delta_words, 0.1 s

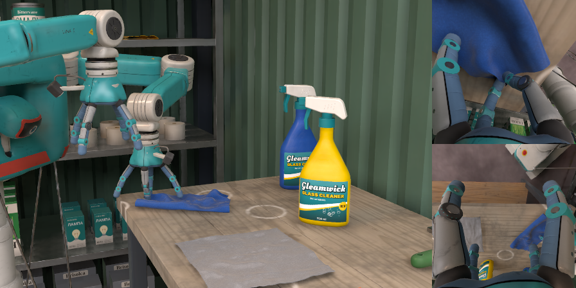R -216 203 994, 0 100 0, 38 0 92, 126, tips 0 -73 123, 72 0 123, 0 72 123, -72 0 123. L -168 382 1226, 0 100 1, -5 1 -100, 0, tips 0 6 125, 77 0 121, 0 -7 126, -78 0 121. Camera 1278, 0 21 98, 100 1 0

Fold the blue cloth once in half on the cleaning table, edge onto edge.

R right 0 L up 2 near 1 tipaway 0t500491491i509500495m500517485r493500496
